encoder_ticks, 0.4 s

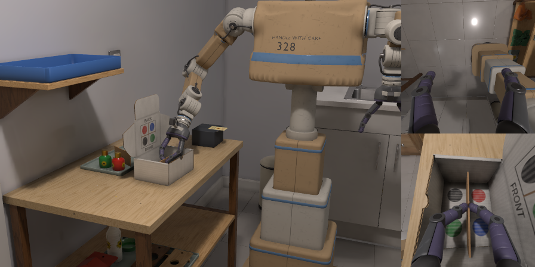R joints -19 44 -15 104 -1 -40 139, 374 -431 54, 66 -13 -74, -13 -99 6, 0, tips 0 -7 145, 0 7 146. L joints 93 52 -100 133 -83 -4 -99, 279 300 217, 0 0 -100, 0 -100 0, 126, tips 0 75 146, 0 -74 147. Torso joints 649. Base. Camera 1704 236 574, -89 -36 -27, -37 93 0
1837,2547,1881,3235,2033,1587,3634,0,0,-7,145,0,7,146,3106,2635,915,3560,1100,2005,922,126,0,75,146,0,-74,147,649,0,0,2048

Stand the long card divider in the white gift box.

1838,2546,1884,3226,2026,1601,3642,0,0,1,142,0,-6,140,3104,2635,913,3559,1101,2003,921,126,0,75,146,0,-74,147,650,0,0,2048
